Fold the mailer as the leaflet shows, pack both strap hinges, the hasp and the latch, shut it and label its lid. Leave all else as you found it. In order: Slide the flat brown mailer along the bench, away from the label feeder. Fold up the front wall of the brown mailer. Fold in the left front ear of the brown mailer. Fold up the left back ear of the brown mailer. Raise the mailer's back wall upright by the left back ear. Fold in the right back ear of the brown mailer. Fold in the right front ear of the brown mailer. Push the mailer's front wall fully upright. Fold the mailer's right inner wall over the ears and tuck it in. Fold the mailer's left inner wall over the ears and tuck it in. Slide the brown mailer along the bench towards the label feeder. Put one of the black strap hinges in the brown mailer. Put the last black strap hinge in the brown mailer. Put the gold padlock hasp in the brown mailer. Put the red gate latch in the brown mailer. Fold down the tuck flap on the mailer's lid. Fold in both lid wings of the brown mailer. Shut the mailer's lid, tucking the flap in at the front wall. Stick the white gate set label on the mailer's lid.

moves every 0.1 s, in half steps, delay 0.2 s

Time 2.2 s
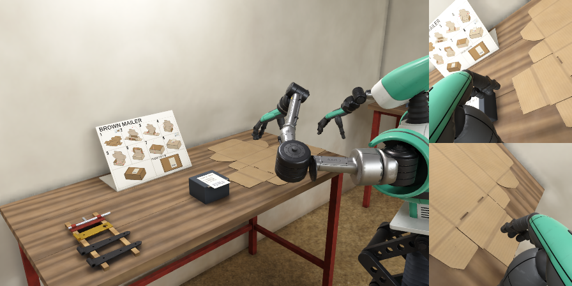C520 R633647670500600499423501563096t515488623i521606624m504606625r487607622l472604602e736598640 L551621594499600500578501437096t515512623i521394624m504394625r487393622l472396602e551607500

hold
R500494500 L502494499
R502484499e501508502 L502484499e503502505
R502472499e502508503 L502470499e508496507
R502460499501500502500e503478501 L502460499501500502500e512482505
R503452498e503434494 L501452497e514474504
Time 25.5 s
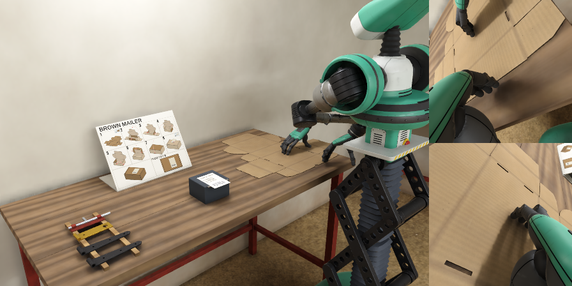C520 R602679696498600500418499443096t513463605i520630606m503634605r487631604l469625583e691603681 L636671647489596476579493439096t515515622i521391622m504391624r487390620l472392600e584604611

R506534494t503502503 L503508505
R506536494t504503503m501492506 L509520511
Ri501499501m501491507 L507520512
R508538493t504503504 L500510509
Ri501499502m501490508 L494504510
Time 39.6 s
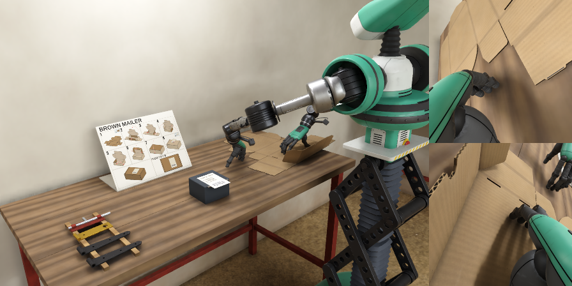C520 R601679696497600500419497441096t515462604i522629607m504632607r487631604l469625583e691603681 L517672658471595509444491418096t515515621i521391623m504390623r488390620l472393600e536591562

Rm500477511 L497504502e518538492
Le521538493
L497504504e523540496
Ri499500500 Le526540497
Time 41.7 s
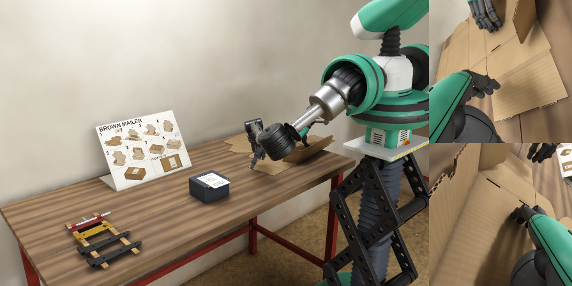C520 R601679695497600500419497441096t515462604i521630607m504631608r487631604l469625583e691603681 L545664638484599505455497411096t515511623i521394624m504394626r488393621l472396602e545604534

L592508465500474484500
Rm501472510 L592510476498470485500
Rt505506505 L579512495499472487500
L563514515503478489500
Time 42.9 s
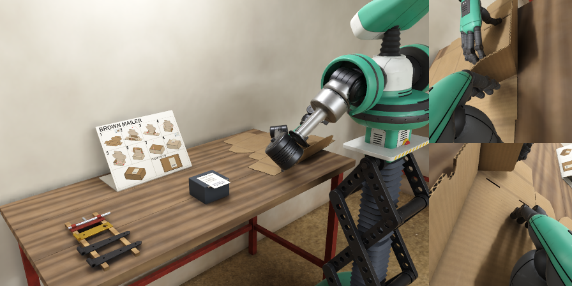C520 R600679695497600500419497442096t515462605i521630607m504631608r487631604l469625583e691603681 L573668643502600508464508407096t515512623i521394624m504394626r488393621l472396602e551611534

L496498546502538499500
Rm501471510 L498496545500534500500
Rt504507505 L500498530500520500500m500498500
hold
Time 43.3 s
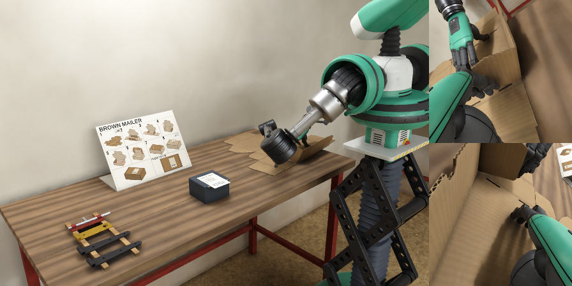C520 R600679695497600500419497442096t515462605i521630607m504631608r487631604l469625583e691603681 L572667652505600507440508420096t515512623i521394624m504395625r488393621l472396602e549612546

Rm500471510 Lm500498500
hold
hold
Rt504508505 L521502518493492504500m500499500
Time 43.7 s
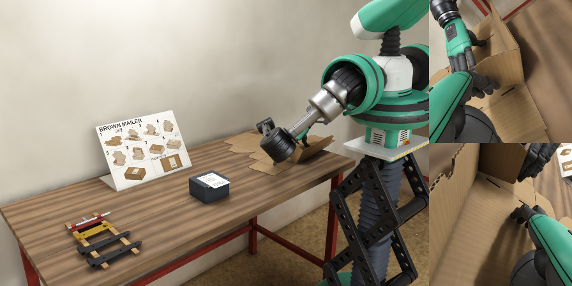C520 R600679695497600500419497442096t514462605i521630607m504631608r487631604l469625583e691603681 L572667654505600507436509424096t515512623i521394624m504393625r488393621l472396602e549613551

L543502531488486507500
L550502536487486510500
L548504533489490509500m500501500
Rt504508506 L545510519493498504500i500498499
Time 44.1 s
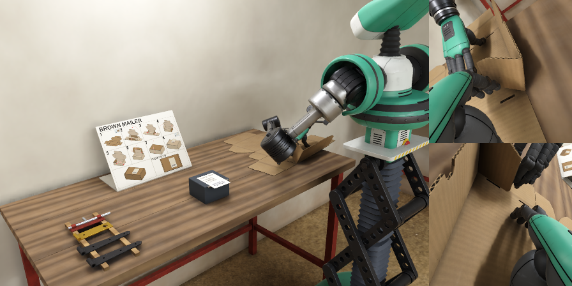C520 R600679695496600500419497442096t514463604i521630607m504631608r487631604l469625583e691603681 L578667657501600502441502420096t515512623i521395625m504393625r488393621l472396602e550614555

L541514507497504502500
L524510502
Li501496499
Rt505508506 Li501495498
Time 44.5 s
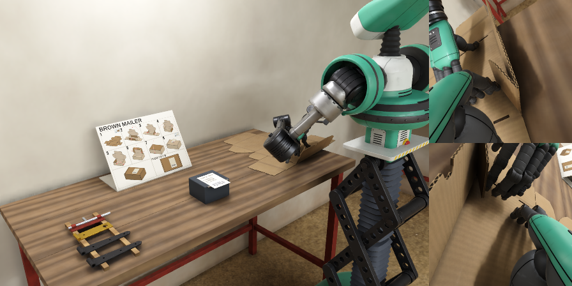C520 R600679695497600500419497442096t514463604i521630607m504631608r487631604l469625583e691603681 L587669660498600497442497419096t515512623i520397625m504393625r488393621l472396602e553617561

Li501495498
Li501496499
L494500501t500503498i501494497m500497498r500497499l500497498
L461492492
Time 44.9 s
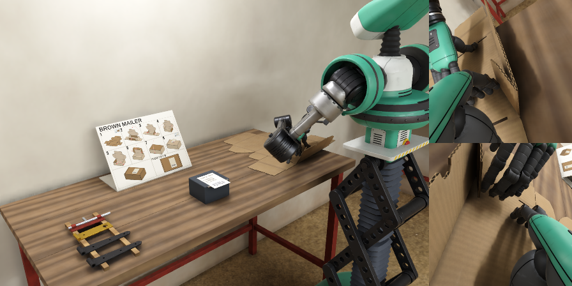C520 R600679695497600500419497442096t515463605i521630607m504631608r487631604l469625583e691603681 L587669660498600498441497419096t515512623i521393623m504393625r488393621l472396602e554617561

L428484478498500501500i501495497l500497498
L420486455i501494496m500499500
L427492440i500499499
L428496449502500503500
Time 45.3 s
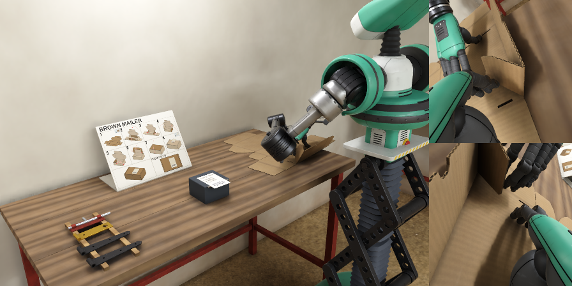C520 R600679695497600500419497442096t515463605i521630607m504631608r487631604l469625583e691603681 L577666656497600497442496419096t515515621i522391623m504391623r488390620l472393601e551614558

L422498470505502509500i499501500
Rt504509506 L412500499506502515500
Rm501472510 L406502520508500518500
L408502535509496520500
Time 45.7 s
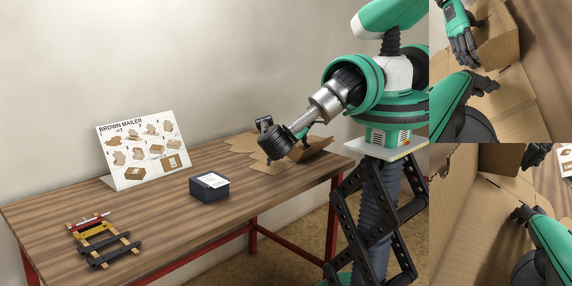C520 R600679695497600500419497442096t514463605i521630607m504631608r487631604l469625583e691603681 L561665646493600500441496419096t515515621i521395624m504390624r488390620l472393600e545608545

L411502545509490520500
L417506553507484521500
L425510555505480522500
Rm501472510 L452526545504486516500
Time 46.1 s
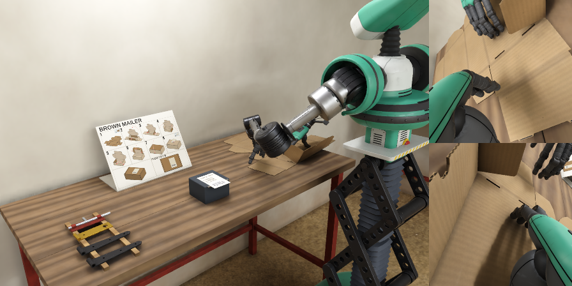C520 R600679695497600500419497442096t515463605i521630607m504631608r487631604l469625583e691603681 L541665653478597506446493416096t515515621i521396625m504390624r488390620l472393600e544607548

L477538529502492508500
L492528514
hold
hold
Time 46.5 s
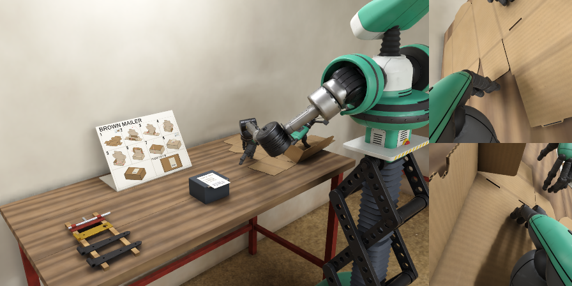C520 R600679695497600500419497442096t515463604i521630607m504631608r487631604l469625583e691603681 L531670661469595506455491411096t515515621i520396625m504390624r488390620l472393600e546609555

Lt503485503
Lt504474505
Lt504465505
Lt504463500
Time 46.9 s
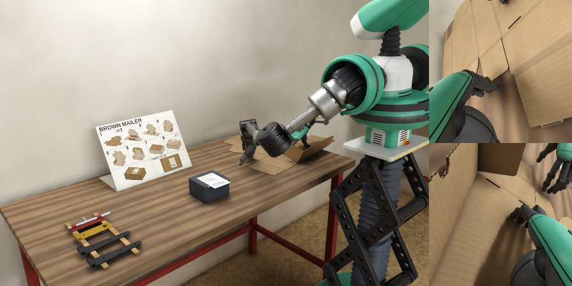C520 R600679695497600500419497442096t515463604i521630607m504631608r487631604l469625583e691603681 L531670661468595506455491411096t516507623i520396625m504390624r488390620l472393600e546609556

Lt504459493
Lt505460487
Rt504510507 Lt505463482
Lt504472480
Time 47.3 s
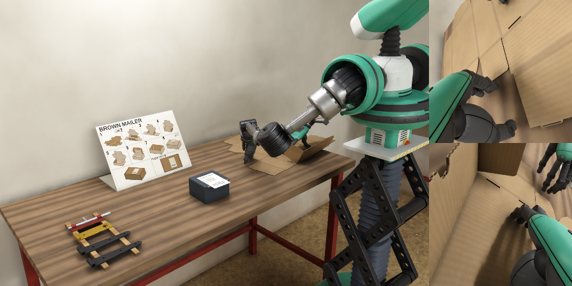C520 R600679695497600500419497442096t515463604i521630607m504631608r487631604l469625583e691603681 L531670661468595506455491411051t521459623i520396625m504390624r488390620l472393600e546609556

hold
hold
L500508504
L501518506
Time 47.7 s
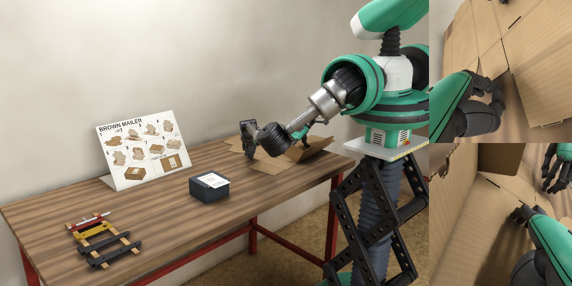C520 R600679695497600500419497442096t515463605i521630607m504631608r487631604l469625583e691603681 L532670661468595506455491411018t527426602i520396625m504390624r488390620l473392600e546609556

L502522508t498499500
L502514508
Rt504510507 L504512507
L503508510t499500500
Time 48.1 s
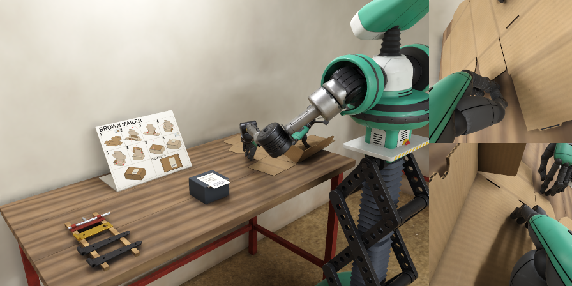C520 R600679695497600500419497442096t514463605i521630607m504631608r487631604l469625583e691603681 L532672661469595507455492411017t525425601i520396625m504390624r488390620l472392600e547610556

L506508510t499501501i502495498
L506506510t499502502
L506506510t499503503
L506506510t499503503
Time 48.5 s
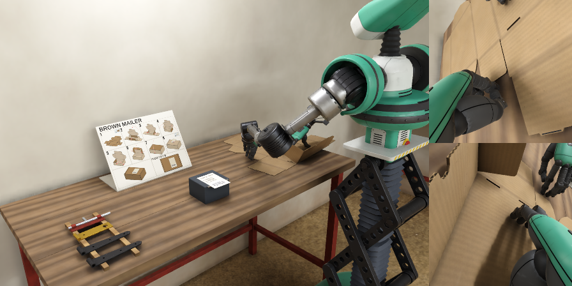C520 R600679695497600500419497442096t514463605i521630607m504631608r487631604l469625583e691603681 L533672662469595507455492411017t524425601i519396625m504390624r488390620l472392600e547610557

L505506509t500503503
hold
Lt500502502
Lt499501502
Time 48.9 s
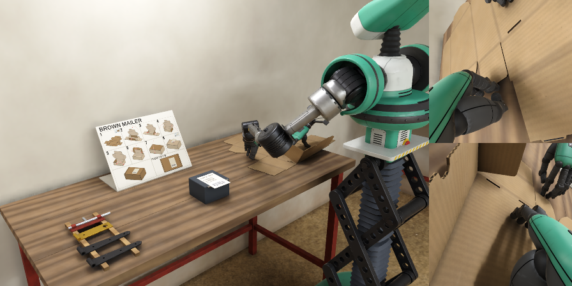C520 R600679695497600500419497442096t514463605i521630607m504631608r487631604l469625583e691603681 L534672664469595507455492411020t523429605i519396625m504390624r488390620l472392600e547611558

hold
Rt504511507 L501506506
L503506510t500501502
L503506510
Rm502472510
Rt505511507
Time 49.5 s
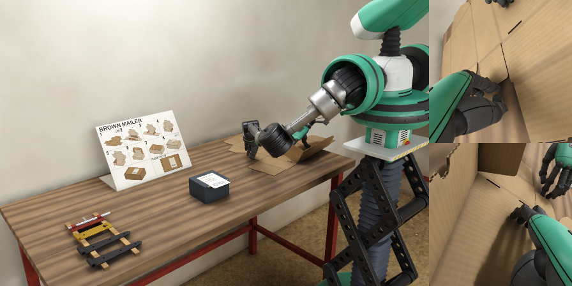C520 R600679695497600500419497442096t514463605i521630607m504631608r487631604l469625583e691603681 L534672664469595507455492411021t522430608i520397625m504390624r488390620l472392600e548611559

Lt499500500
Lt500500499
L503512505505500497500t500499499
L502518503517500490500
L501522502526500485500t501499499
Rm501472510 L501522502528502484500
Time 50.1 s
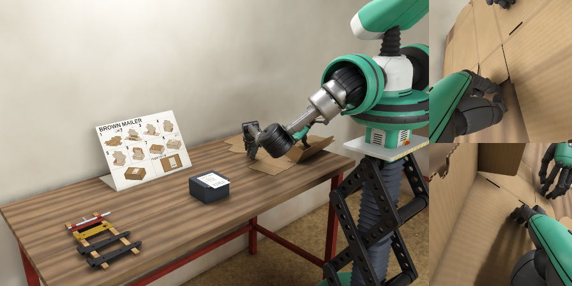C520 R600679695497600500419497442096t514463604i521630607m504631608r487631604l469625583e691603681 L535673664470595511455496411020t522430608i519399626m504391624r488390620l472392600e548611558

L502518503526500485500
L502514503524500486500
L503508505523500487500
Rt505510507 L504502507517500490500
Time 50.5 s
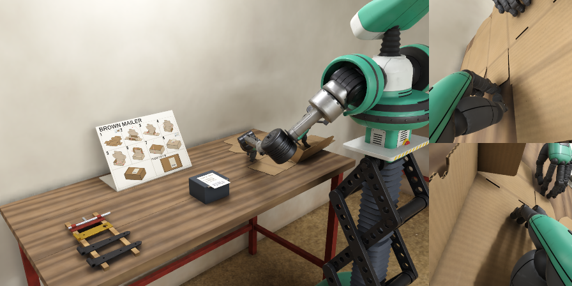C520 R600679695497600500419497442096t514463604i521630607m504631608r487631604l469625583e691603681 L535676664481593531456520413019t523430607i519401626m504390624r488390620l472392600e550614551

L505492509512500493500
L507484512
L509478516500502500500
L510472517495502503500t500500501
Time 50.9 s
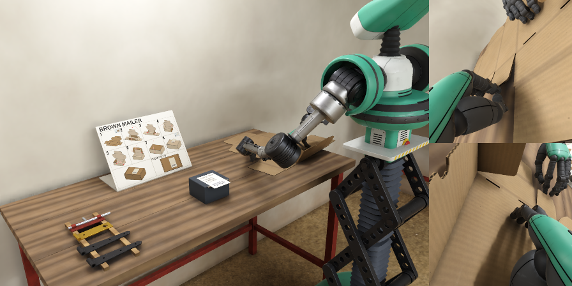C520 R600679695497600500419497442096t515463605i521630607m504631608r487631604l469625583e691603681 L535675665486590541458533415018t523430607i519401626m504390624r488390620l472392600e553617548

L512470518491500505500
L513470520490500506500t499501501
L514474522490502503500m500501500
L515478523490502503500
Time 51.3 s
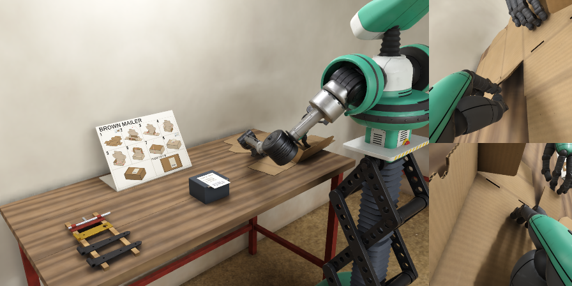C520 R600679695497600500419497442096t515463605i521630607m504631608r487631604l469625583e691603681 L537669666484591538457528414019t523430608i520401626m504390623r488390620l472392600e550614548

L517486523492500502500m500503501
L516494521t501499499
L512502518
hold
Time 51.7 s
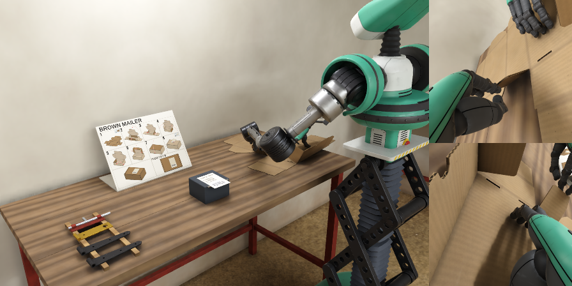C520 R600679695497600500419497442096t514463605i521630607m504631608r487631604l469625583e691603681 L540664670482592534456524413021t522430608i520401626m504388623r488390620l472392600e548612551

Lt499500499
Lt499500500i501491497
hold
Rt505511507 L498502505490500503500i501496499m500502501
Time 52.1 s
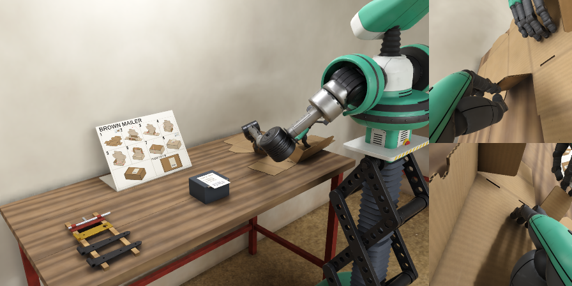C520 R600679695497600500419497442096t514463605i521630607m504631608r487631604l469625583e691603681 L541663671483592535456525414020t523430607i520400626m504388623r488390620l472392600e549612552

L497480502484500504500t501500500i500501500m500501500
L489468497475498505500t501501500i500501500m500501500r500499499l500499499
L480470488469498506500t501502500i500499499m500498498r500498499l500498499
L475498480468498504500t501516508i500493498m500495497r500495497l500495496
